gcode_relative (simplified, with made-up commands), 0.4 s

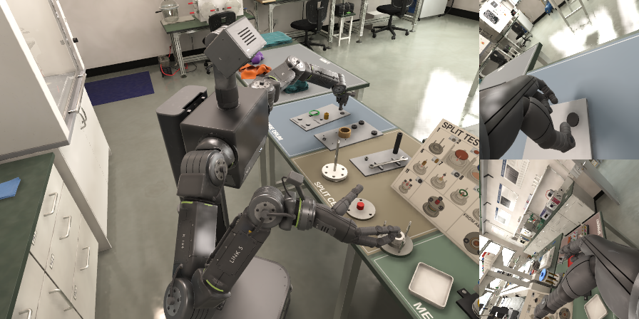R 476 -270 409, 69 73 4, 71 -65 -27, 81, tips 13 -10 103, 18 89 104, 3 90 105, -11 90 102, -24 88 86. L 303 808 39, 0 -1 -100, -18 -98 1, 21, tips 14 -16 91, 14 -63 92, 5 -37 63, -8 -34 56, -18 -33 51. Base. Camera 434 -729 852, -36 72 -60, 92 39 -8

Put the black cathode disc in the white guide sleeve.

T2 G91 G1 X0.0 Y-1.1 Z-11.7
